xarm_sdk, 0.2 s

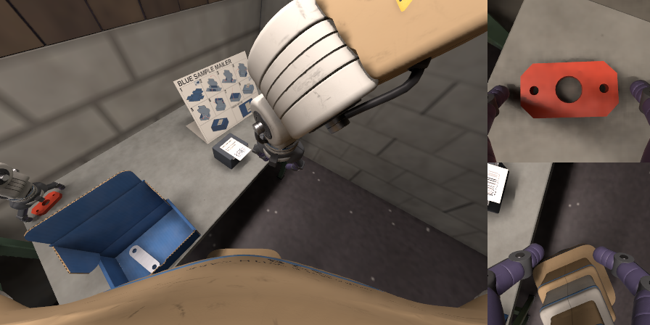R 339 -85 1067, 34 -16 -93, -43 -90 0, 46, tips 0 -32 146, 0 31 147. L 327 757 816, 13 48 -87, 96 -27 0, 116, tips 0 67 146, 0 -66 147. Base. Head 0 54. Camera 91 4 1412, 58 0 -81, 0 -100 0
right.set_servo_cartesian([339.5, -85.0, 1066.5, -180.0, -21.9, -25.4])
right.set_gripper_position(310)
right.move_thumb(0.0, -31.5, 146.1)
right.move_index(0.0, 31.0, 146.5)
left.set_servo_cartesian([327.5, 757.0, 816.3, -179.8, -29.7, 74.3])
left.set_gripper_position(779)
left.move_thumb(0.0, 66.6, 146.0)
left.move_index(0.0, -65.6, 146.9)
base.move(0.0, 0.0, 0.0)
head.move(-0.1, 54.3)

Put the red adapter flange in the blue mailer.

right.set_servo_cartesian([339.1, -85.3, 1066.7, -180.0, -21.9, -25.4])
right.set_gripper_position(307)
right.move_thumb(0.0, -31.3, 146.1)
right.move_index(0.0, 30.8, 146.4)
left.set_servo_cartesian([327.2, 757.0, 814.6, -180.0, -29.9, 74.4])
left.set_gripper_position(781)
left.move_index(0.0, -65.8, 146.8)
